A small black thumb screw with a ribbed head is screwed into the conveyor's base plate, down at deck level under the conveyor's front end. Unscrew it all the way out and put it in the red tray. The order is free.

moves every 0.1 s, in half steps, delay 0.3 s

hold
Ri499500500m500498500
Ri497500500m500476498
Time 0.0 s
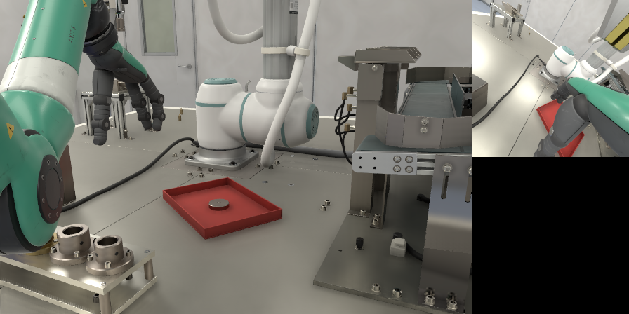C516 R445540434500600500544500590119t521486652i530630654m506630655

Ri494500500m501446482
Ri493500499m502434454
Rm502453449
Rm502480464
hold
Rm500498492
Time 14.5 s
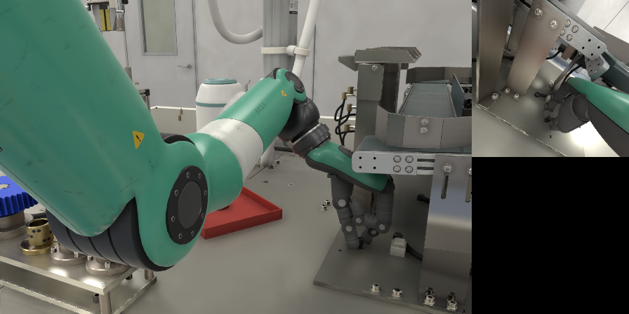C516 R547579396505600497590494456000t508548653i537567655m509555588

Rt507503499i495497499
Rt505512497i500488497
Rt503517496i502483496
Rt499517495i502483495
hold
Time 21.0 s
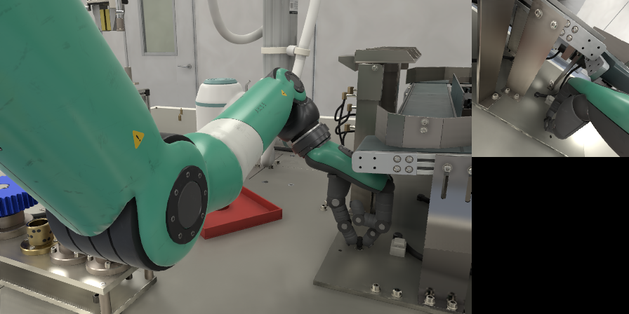C516 R547579396505600497590494456000t522544653i525570655m509555588

Rt501518495i503484494
Rt501519495
Rt502519496i502483495
Rt503519496
Ri500484495
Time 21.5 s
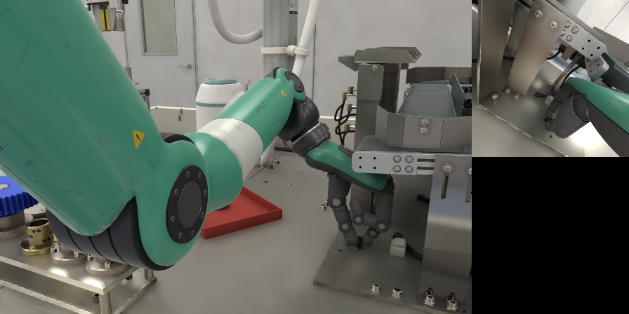C516 R547579396505600497590494456000t518546653i528569655m509555588

Rt498503500i503498500
Rt496501499i505500499
Rt495500499i505502499
Rt498498500i502504500
Rt503494500i497506500
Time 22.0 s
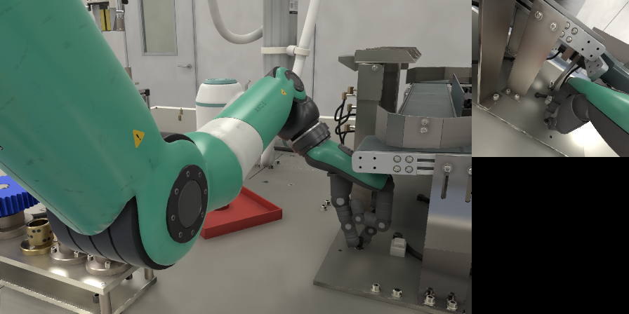C516 R547578396505600498590494456000t511548654i533565655m509555588

Rt509492500i492507500
Rt512493500i489506500
Rt510498500i492502500
Rt506506499i497493499
Rt503515497i501485497
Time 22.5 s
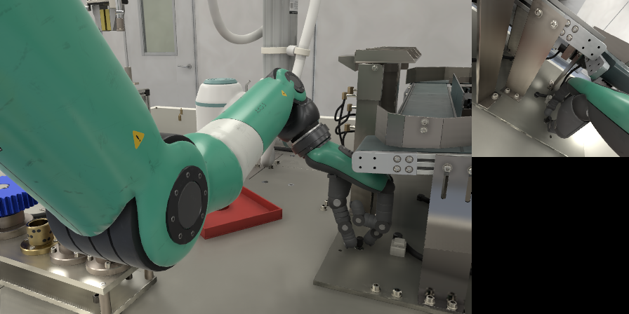C516 R547579396505600497590494456000t515543653i530573654m509555588

Rt502518495i502483495
Rt499517495i503483495
hold
Rt499517495i503483494
Rt500518495i503483494
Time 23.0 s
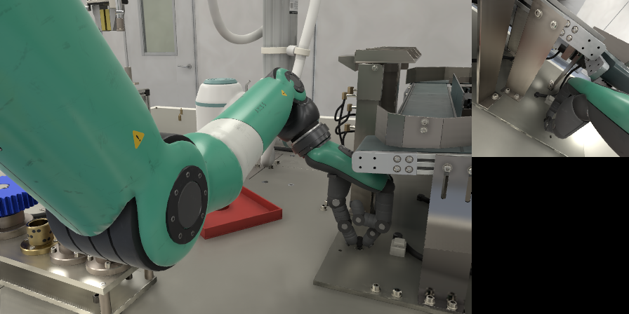C516 R547579396505600497590494456000t521544653i524570655m509555588

Rt502519495i503484494
Ri503484494
Rt504519496i502484495
Ri502484495
hold
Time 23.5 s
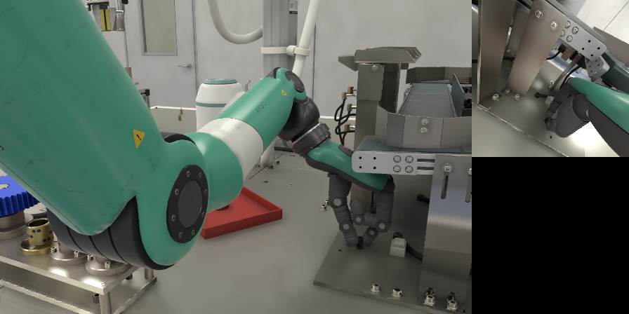C516 R547579396505600498590494456000t516546653i527568655m509555588

Rt496503499i504499499
Rt495500500i505502500
Rt496498500i504503500
Rt501495500i500505500
Rt507493500i494507500
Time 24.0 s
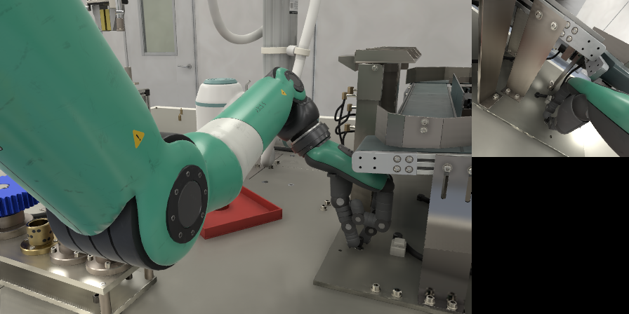C516 R547579396505600498590494456000t511549653i534565655m509555588

Rt511493500i489507500
Rt511496500i490504500
Rt507502499i494497499
Rt504511497i499488497
Rt503517496i502483496
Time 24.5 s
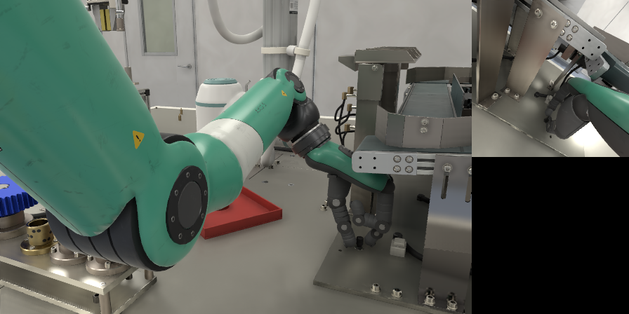C516 R547579396505600497590494456002t517542653i528574655m509555588

Rt499517495i503483495
hold
Rt499517495
Rt500518495i503484494
Ri504483494
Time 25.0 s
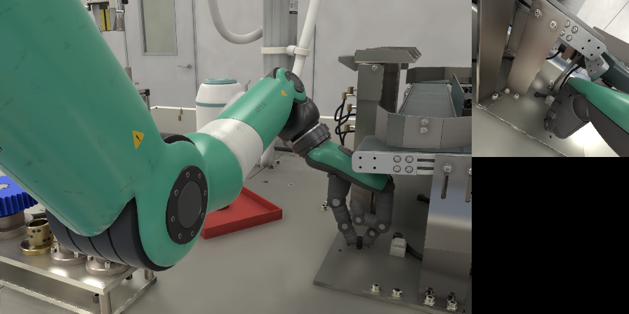C516 R547579396505600497590494456000t521544653i525570655m509555588

Rt501519495
hold
Rt505518496i501484495
Rt506518496
Rt497503500i503498500
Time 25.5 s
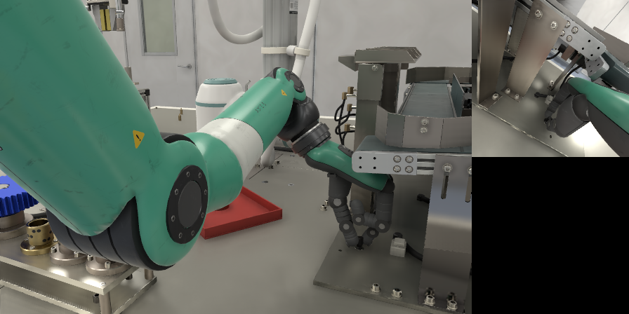C516 R547579396505600498590494456000t515547653i529567655m509555588

Rt495501500i504501500
Rt495500500i504503500
Rt499497500i502504500
Rt505494500i496507500
Rt510492500i490507500
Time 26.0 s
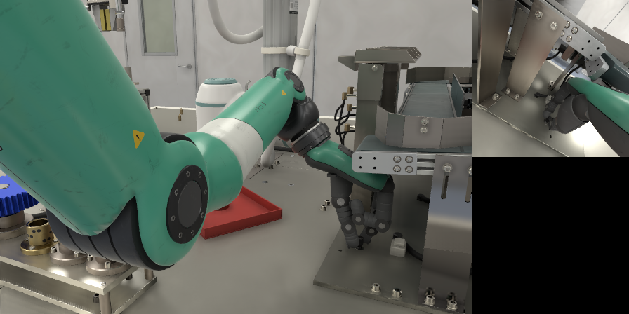C516 R547579396505600497590494456000t509549653i535566655m509555588

Rt512493500i489506500
Rt509499499i493500499
Rt505508498i498491498
Rt503516496i502484496
Rt502518496i502483496
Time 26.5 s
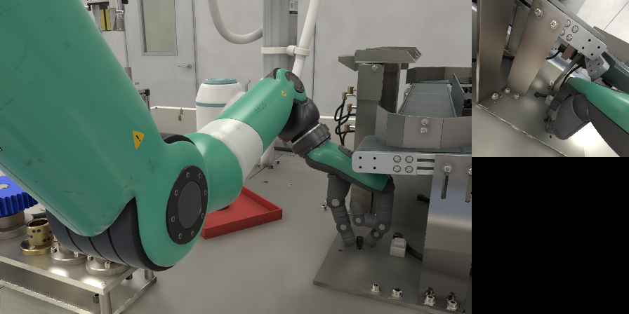C516 R547579396505600497590494456003t520541653i526575655m509555588

Rt499516495i503484495
Rt499517495i503484494
hold
Rt501518495i503484494
Rt502519495
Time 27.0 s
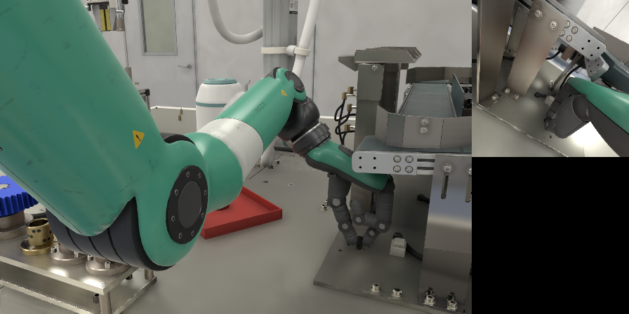C516 R547579396505600497590494456000t520545653i525569655m509555588

Ri503484494
Rt504519496i502484495
Ri501483495
hold
Rt497501500i503500500
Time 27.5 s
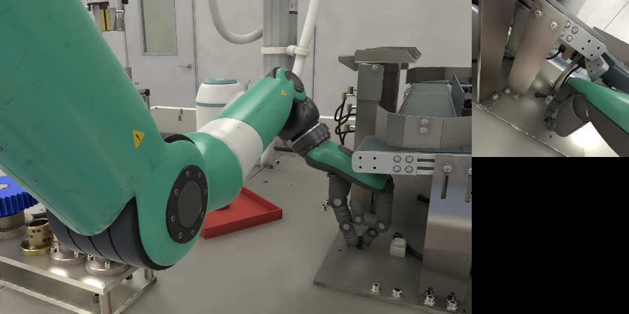C516 R547579396505600498590494456000t516547653i530568655m509555588

Rt495499500i504503500
Rt497498500i503505500
Rt502495500i499507500
Rt508492500i493508500
Rt512492500i489507500
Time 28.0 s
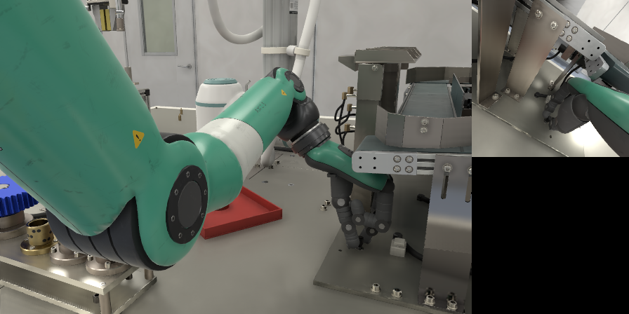C516 R547579396505600497590494456000t509549653i536566655m509555588

Rt510496500i491503500
Rt506504499i495495499
Rt503514497i500486497
Rt503518495i503482495
Rt499517495i503483495
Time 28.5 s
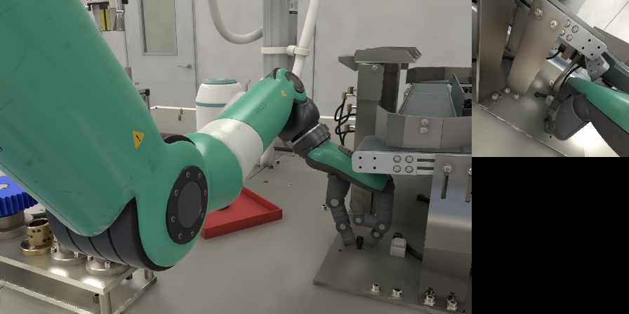C516 R547579396505600497590494456003t521541653i525575655m509555588

hold
Rt500517495
Rt502518495i503484494
hold
Rt502519495i503484494
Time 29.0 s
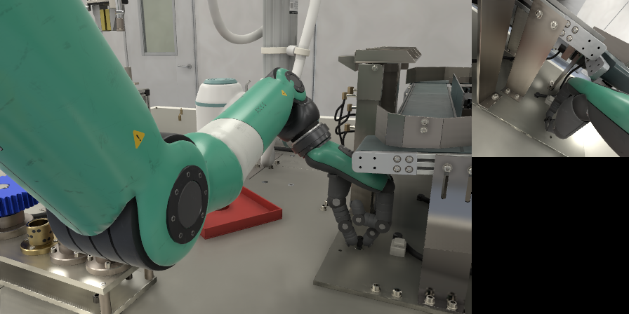C516 R547579396505600497590494456000t518545653i525569655m509555588

Rt503519496
Rt504519496i502484495
Ri501484495
Rt496503499i503498500
Rt495500500i504501500
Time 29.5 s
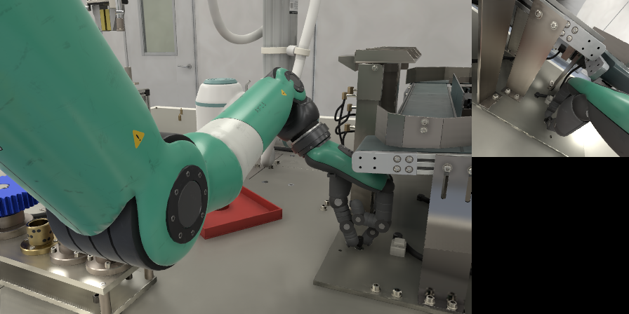C516 R547579396505600498590494456000t515547653i529568655m509555588

Rt496498500i504503500
Rt500496500i501505500
Rt506493500i495507500
Rt511492500i490507500
Rt511494500i489505500
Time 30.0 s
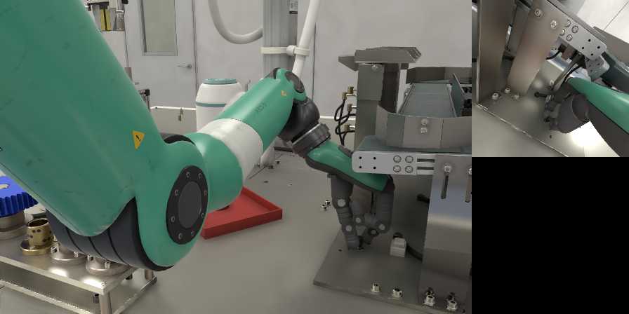C516 R547579396505600497590494456000t508548653i536567655m509555588

Rt508501499i494498499
Rt504510498i499490498
Rt503517496i502483496
Rt499517495i503483495
hold
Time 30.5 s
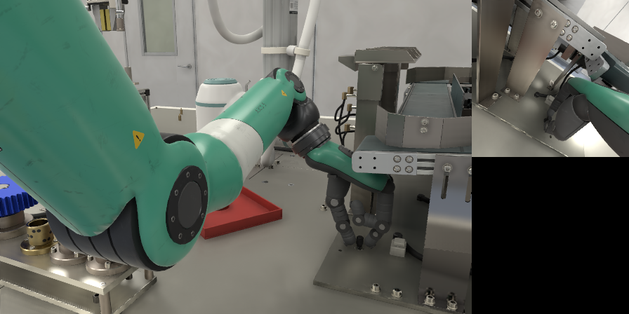C516 R547579396505600497590494456001t521542653i524573654m509555588

Rt499517495i503484494
Ri503484494
Rt500518495
Ri503483494
Rt502519495
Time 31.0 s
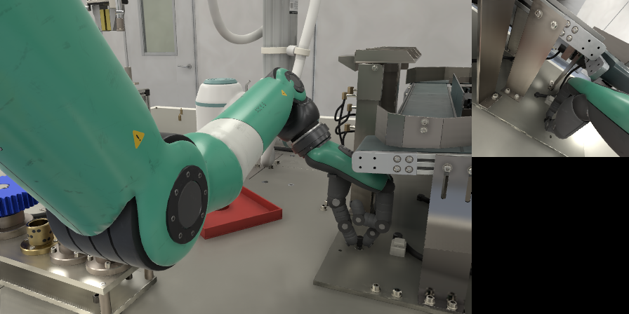C516 R547579396505600497590494456000t520545653i525570655m509555588

Ri502484494
hold
Rt508514497i501488496
Rt504508498i501493497
Rt497501499i503500499
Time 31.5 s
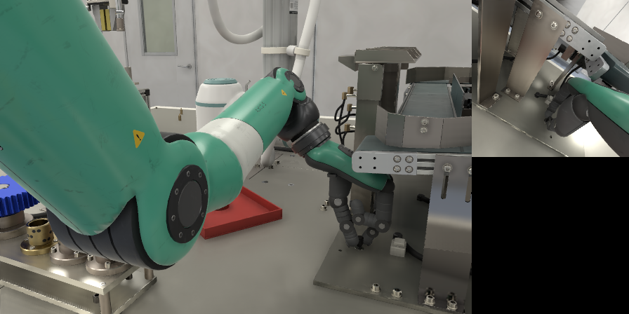C516 R547579396505600498590494456000t514547653i529568655m509555588

Rt495498500i504503500
Rt497497500i501504500
Rt502495500i497505500
Rt507495500i493505500
Rt508496500i492504500
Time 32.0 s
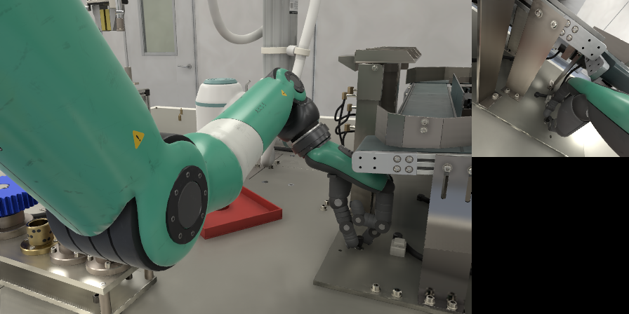C516 R547579396505600497590494456000t511546653i534569654m509555588

Rt499501500i501500500
Rt502499500i497501500m500500504
Rt504499500i497502500m500500505
Rt505502500i495502500
Rt503505500i498498500
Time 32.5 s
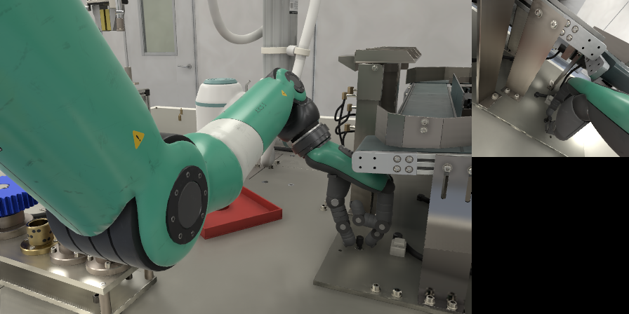C516 R547579396505600497590494456002t516542653i529574654m509555588

hold
Rt501499500i501497500
Ri500497501
Ri500497501
Ri500495500
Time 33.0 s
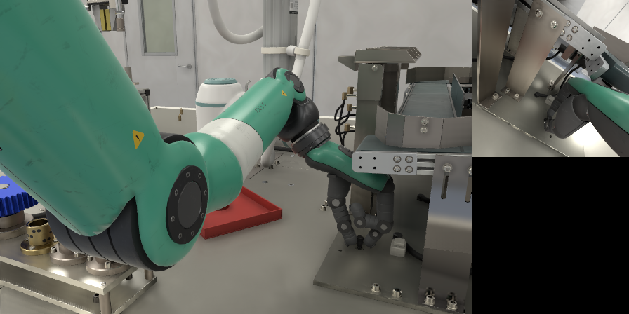C516 R547579396505600497590494456000t521544653i524574655m509555593

Ri501494500
Rt500505499i501494498m500500499
Rt501510498i502489496m500500496
Rt502515496i503485494
Rm500500496
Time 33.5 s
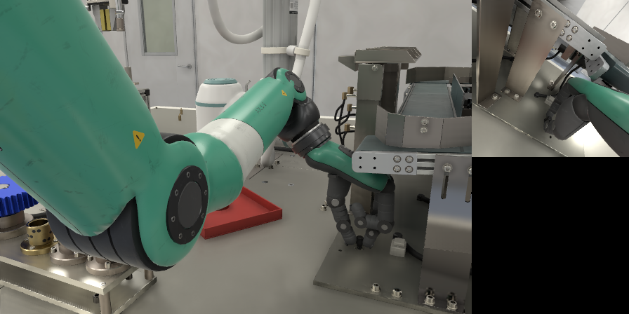C516 R547579396505600497590494456000t521542653i524570656m509555593

Rt501511497i502487496m500500496
Rt501506498i501491497m500500496
Ri501492497m500500496
Ri501492497m500500496
Rm500500496
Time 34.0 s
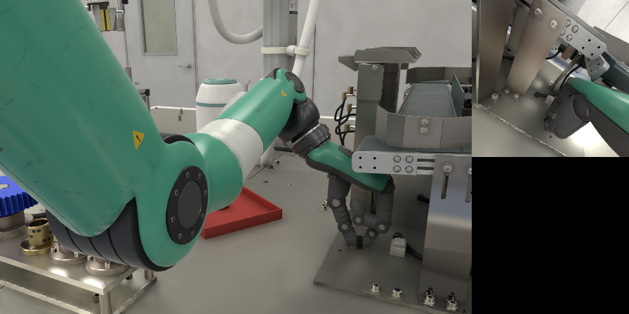C516 R547579396505600497590494456000t521544653i525570656m509555587

Rt501506499m500500497
hold
hold
hold
Rt502511497i502489497m500500501
Rt500498500i501502500m500500503
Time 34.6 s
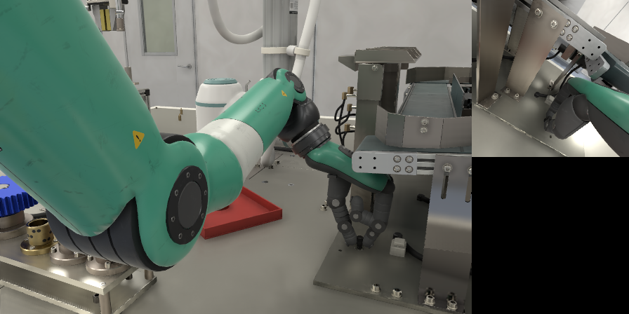C516 R547579396505600497590494456000t521544653i525570655m509555581

Rt499495500i500505500m500500504
Rt500495500
Rm500500503
Rt501499500i499501500
Rm500500502
Rt501504499i499495499m500500502
Rt502512498i501488498
Rt502518496i502482496
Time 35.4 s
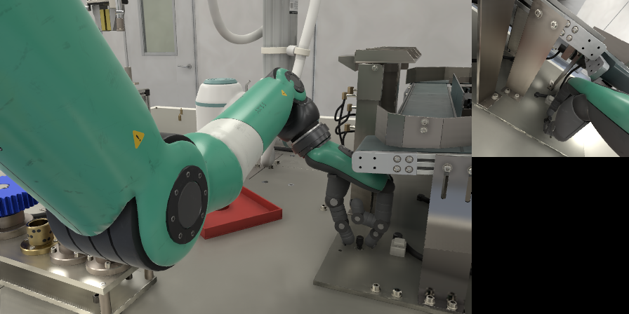C516 R547579396505600497590494456005t521539653i525575655m509555586

Rt499516496i503482495m500500501
Rt498516495
hold
Rt500517495i504483494m500500501
Rt500518496
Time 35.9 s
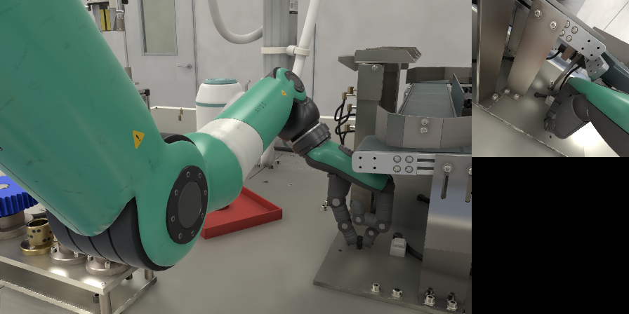C516 R547579396505600497590494456000t521544653i524569656m509555588

hold
Rt502519496i502483494
hold
Ri501483495
Rt497503500i503498500
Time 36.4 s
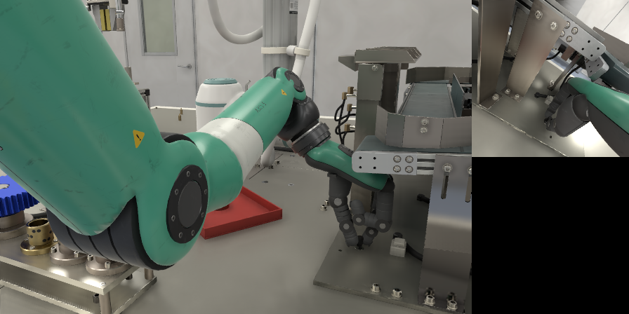C516 R547578396505600498590494456000t516546653i528568656m509555589

Rt495500500i504500500
Rt495499500i505503500
Rt498497499i502506500
Rt504494500i498510501
Rt510492500i492510500
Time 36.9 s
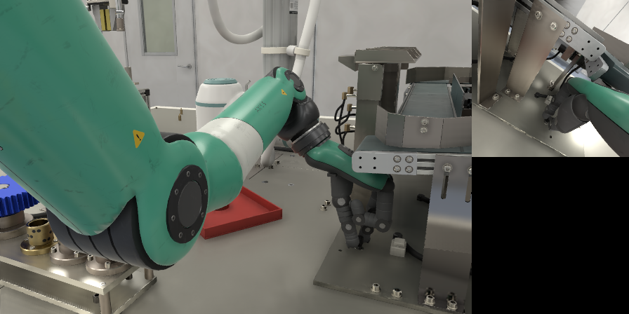C516 R547579396505600498590494456000t510548654i535563655m509555589

Rt512493500i489508500
Rt509498499i492501499
Rt506507498i497492498
Rt504515497i501484497
Rt503517496i502483496
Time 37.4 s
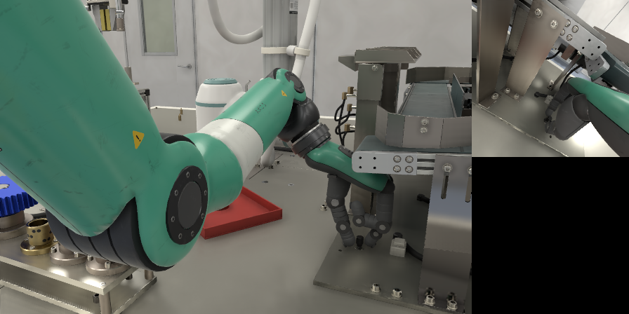C516 R547579396505600497590494456004t519540653i527574655m509555589

Rt498516496i502483495
Ri503483494
Rt499517495
Ri504483494
Rt501518496
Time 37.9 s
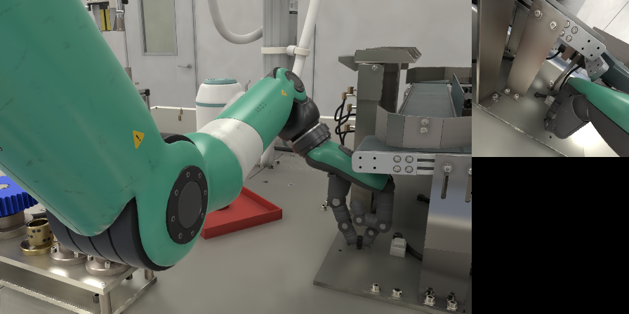C516 R547579396505600497590494456000t521544653i524569656m509555589

Rt502518496i503483494
Rt503519496i502483494
Rt504518496
Ri498484495
Rt497500500i503500500
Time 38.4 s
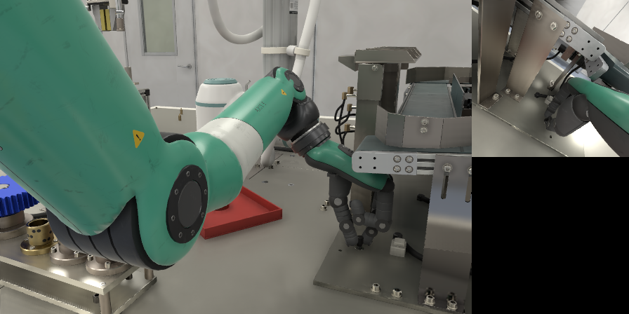C516 R547578396505600498590494456000t515547653i531567656m509555589

Rt495498500i505503500
Rt496497500i504505500
Rt501495500i500509501
Rt508492500i494512500
Rt512492500i490512500
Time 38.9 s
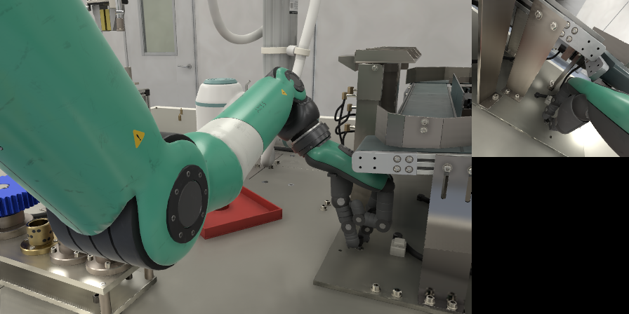C516 R547579396505600497590494456000t508548653i535562655m509555589

Rt511496500i491506499
Rt507504499i495498499
Rt504513497i500488497
Rt503518496i502482496
Rt499516496i503483495
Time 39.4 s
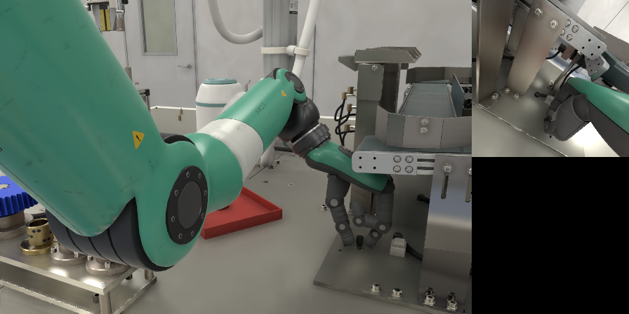C516 R547579396505600497590494456004t521540653i525574655m509555589

Ri503483494
Rt499516495
Rt501517495i503484494
Rt502518495i503484494
Rt503518496i503483495
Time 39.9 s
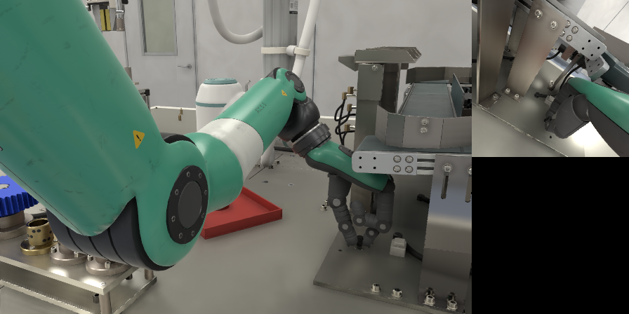C516 R547579396505600497590494456000t519544653i525569655m509555589

Rt503518496i502483495
hold
Rt505518496i500483494
Rt497502500i503498500
Rt496499500i505502500
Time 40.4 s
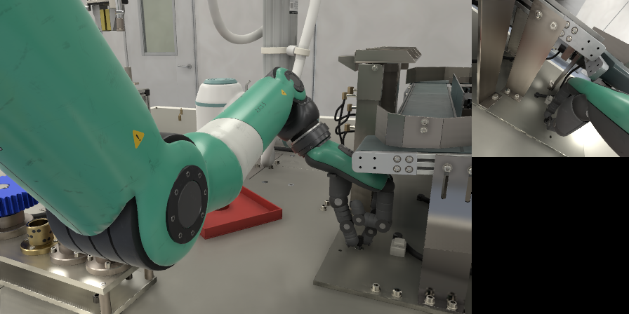C516 R547578396505600498590494456000t515547653i531567656m509555589

Rt496498500i504503500
Rt499496500i501506500
Rt505493500i496510500
Rt511492500i491510500
Rt512494500i490507500
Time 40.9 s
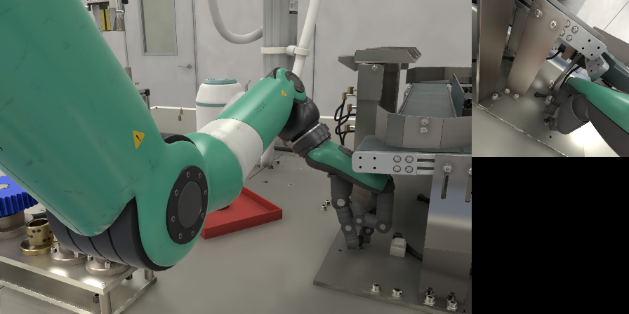C516 R547579396505600497590494456000t508548653i536563655m509555589

Rt508500500i493500500
Rt505509498i498490498
Rt503516496i501483496
Rt499517496i503482495
hold
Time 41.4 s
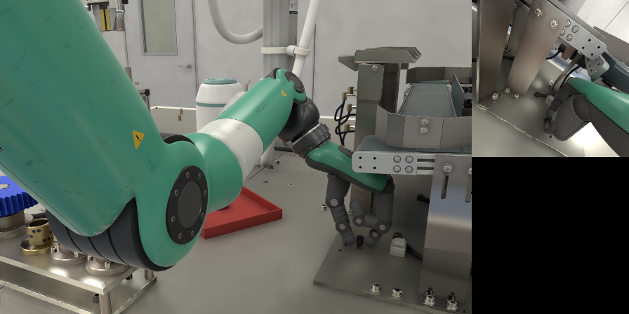C516 R547579396505600497590494456002t521541653i525573655m509555589

R500500500t499516495i503483494
Rt501517495
Ri503483494
Rt503518495
Rt504518496
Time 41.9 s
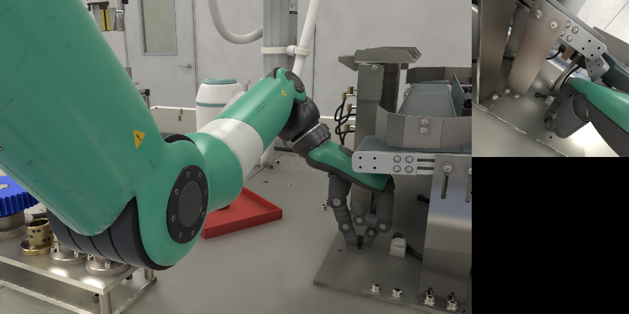C516 R547579396505600498590494456000t518545653i526569656m509555589

Rt504518497i501484495
hold
Rt496504500i503497500
Rt496501500i504500500
Rt495499500i505502500
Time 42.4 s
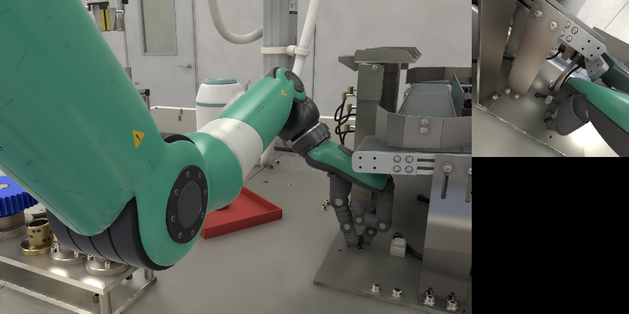C516 R547578396505600498590494456000t514547654i531566656m509555589

Rt498497499i503504500
Rt503494499i499508500
Rt509492499i493511500
Rt512492500i489509499
Rt510497500i491504500
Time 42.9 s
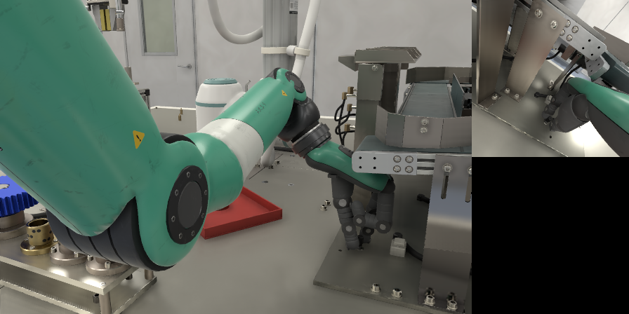C516 R547579396505600497590494456000t508547653i536563655m509555589

Rt506505499i496495499
Rt504514497i501486497
Rt503518496i503483496
Rt499516496i503483495
hold
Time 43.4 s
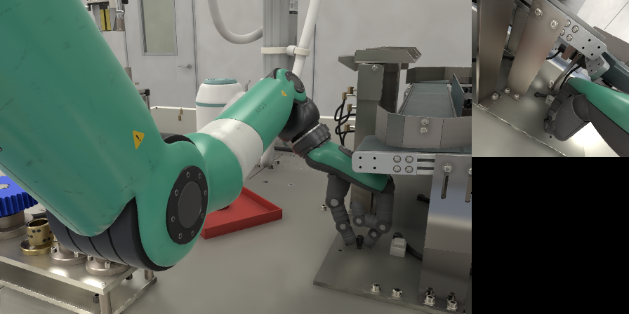C516 R547579396505600497590494456000t522543653i525571655m509555589

Rt499517495i502483494
hold
Rt501518495i503483494
Rt501519496
hold
